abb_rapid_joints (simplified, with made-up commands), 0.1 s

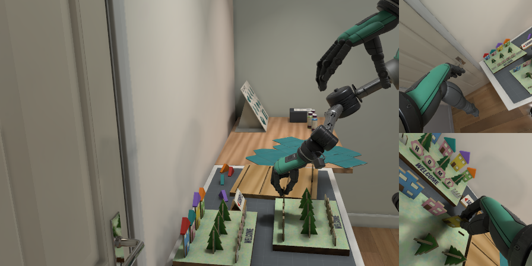R joints 61 10 -89 86 18 -88 76, 477 38 109, 6 -24 -97, 100 1 6, 0, tips 15 39 124, 24 53 126, 7 53 125, -10 43 56, -22 42 51. L joints -3 79 51 115 86 -102 18, 348 430 506, 0 0 -100, -100 -1 0, 96, tips 15 12 123, 21 -106 124, 4 -106 125, -13 -107 122, -28 -104 102. Torso joints 386. Base. Camera 485 1252 621, 20 -95 -25, -98 -20 -4
T_ROB_R: MoveAbsJ [60.7,9.8,-89.1,86.4,18.3,-88.4,75.8], v10, fine, tool0;
T_ROB_R: g_MoveTo 0.0;
T_ROB_R: Set_thumb [14.9,38.9,124.2];
T_ROB_R: Set_index [23.7,53.3,125.6];
T_ROB_R: Set_middle [6.7,53.3,125.4];
T_ROB_R: Set_ring [-9.9,43.2,55.6];
T_ROB_R: Set_little [-21.9,41.9,50.9];
T_ROB_L: MoveAbsJ [-3.5,79.5,51.3,115.5,86.4,-101.8,17.7], v10, fine, tool0;
T_ROB_L: g_MoveTo 96.0;
T_ROB_L: Set_thumb [15.0,12.0,123.1];
T_ROB_L: Set_index [21.1,-105.7,124.2];
T_ROB_L: Set_middle [4.0,-106.2,125.3];
T_ROB_L: Set_ring [-12.5,-106.9,121.5];
T_ROB_L: Set_little [-28.2,-104.4,102.2];
Set_torso [386.1];
Set_base [0.0,0.0,0.0];

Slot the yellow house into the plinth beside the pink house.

T_ROB_R: MoveAbsJ [60.7,9.8,-89.2,86.2,18.3,-88.3,75.8], v20, fine, tool0;
T_ROB_R: Set_thumb [15.4,44.9,122.2];
T_ROB_R: Set_index [23.2,50.8,124.1];
T_ROB_R: Set_middle [6.3,49.8,123.4];
T_ROB_R: Set_ring [-10.0,43.5,55.4];
T_ROB_R: Set_little [-21.3,41.0,51.4];
T_ROB_L: MoveAbsJ [-3.5,79.5,51.3,115.4,86.4,-101.7,17.7], v10, fine, tool0;
Set_base [0.0,0.1,0.0];
